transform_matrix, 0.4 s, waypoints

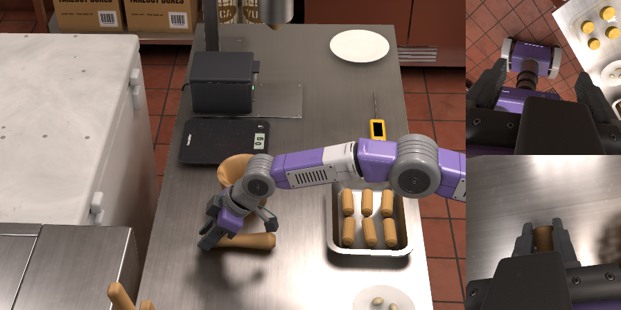R 498 -733 922, 39 -38 -84, -70 -71 0, 26. L 464 -43 1182, 0 0 -100, 0 -100 0, 94. Camera 1160 211 2163, -47 -59 -66, -76 65 -4
right matrix: 0.600 -0.699 0.388 0.498 -0.584 -0.715 -0.385 -0.733 0.547 0.004 -0.837 0.922; gripper: 0.026
left matrix: 1.000 0.000 0.000 0.464 0.000 -1.000 0.000 -0.043 0.000 0.000 -1.000 1.182; gripper: 0.094

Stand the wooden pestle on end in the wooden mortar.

right matrix: 0.601 -0.699 0.387 0.492 -0.585 -0.715 -0.384 -0.728 0.545 0.004 -0.838 0.946; gripper: 0.024
